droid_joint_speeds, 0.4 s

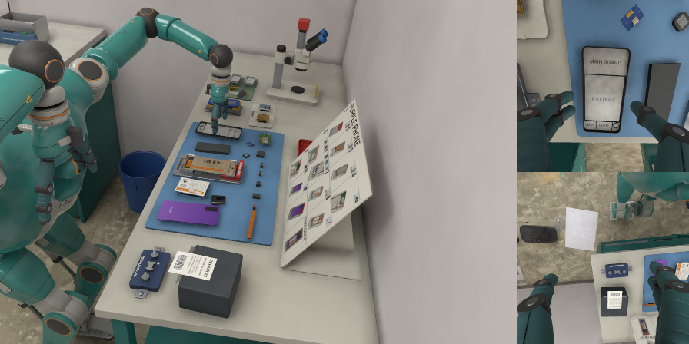R joints 142 95 -61 125 137 -112 -16, 308 -251 275, 0 0 -100, 0 100 0, 126, tips 0 -75 146, 12 74 147, -12 74 147. L joints 88 107 -59 112 -77 84 -61, 436 422 52, -1 1 -100, -1 -100 -1, 79, tips 0 48 145, 12 -48 147, -12 -47 147. Torso joints 359. Base. Camera 694 -777 782, -7 79 -60, 98 15 9

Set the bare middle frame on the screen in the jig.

[0.00, 0.00, 0.00, 0.00, 0.00, 0.00, 0.00, 0.00, 0.000, 0.000, 0.000, 0.000, 0.000, 0.000, 0.000, 0.000, 0.000, -0.02, -0.01, -0.01, -0.01, -0.02, -0.03, -0.01, 0.37, 0.000, 0.000, 0.000, 0.000, 0.000, 0.000, 0.000, 0.000, 0.000, 0.000, 0.000, 0.000, 0.000]
